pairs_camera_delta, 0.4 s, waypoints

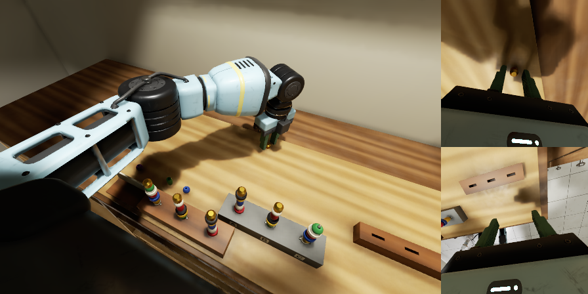R 401 198 235, -1 68 73, 89 34 -31, 70. L 154 -13 611, 0 68 74, 84 -40 36, 34. Base. Camera 1269, 0 -68 -74

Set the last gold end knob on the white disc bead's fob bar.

R: position x=+0 y=+0 z=+0 | L: position x=+1 y=+4 z=+4 rotation rx=+0.1 ry=+0.0 rz=+0.0 | base forward=+0 left=+0 turn_left=+0.0
